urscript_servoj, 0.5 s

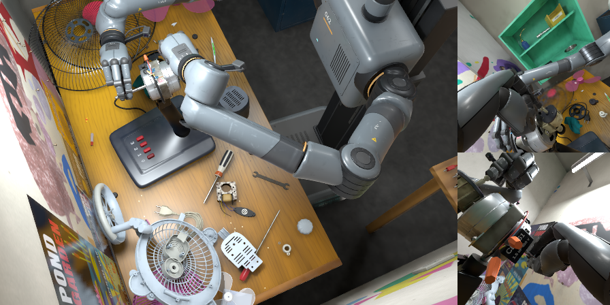R joints 64 35 -24 61 136 -61 -65, 698 -10 394, 11 85 -51, 9 50 86, 0, tips 17 40 123, 24 54 124, 6 57 124, -14 43 56. L joints 101 63 -81 84 -32 51 134, 556 -23 467, 8 -35 -94, -21 91 -35, 0, tips 24 -44 81, 24 -48 124, 6 -44 75, -13 -40 67. Torso joints 593. Base. Camera 675 587 1384, -16 -35 -93, -94 33 4
servoj([1.1240, 0.6107, -0.4131, 1.0630, 2.3734, -1.0680, -1.1426]) # right
rq_move(255) # right
set_thumb([0.017, 0.040, 0.123]) # right
set_index([0.024, 0.054, 0.124]) # right
set_middle([0.006, 0.057, 0.124]) # right
set_ring([-0.014, 0.043, 0.056]) # right
servoj([1.7677, 1.1074, -1.4058, 1.4672, -0.5615, 0.8978, 2.3320]) # left
rq_move(255) # left
set_thumb([0.024, -0.044, 0.081]) # left
set_index([0.024, -0.048, 0.124]) # left
set_middle([0.006, -0.044, 0.075]) # left
set_ring([-0.013, -0.040, 0.067]) # left
set_torso([0.593])
set_base([0.000, 0.000, 0.0000])

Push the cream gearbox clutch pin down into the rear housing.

servoj([1.0826, 0.6204, -0.3662, 1.1391, 2.3725, -1.0613, -1.2387]) # right
set_thumb([0.020, 0.059, 0.116]) # right
set_index([0.024, 0.047, 0.122]) # right
set_middle([0.006, 0.047, 0.120]) # right
set_ring([-0.013, 0.043, 0.056]) # right
servoj([1.7539, 1.1407, -1.4126, 1.5557, -0.5882, 0.8540, 2.3581]) # left
set_thumb([0.024, -0.045, 0.080]) # left
set_index([0.023, -0.048, 0.124]) # left
set_ring([-0.014, -0.040, 0.067]) # left
set_base([0.000, 0.000, 0.0001])
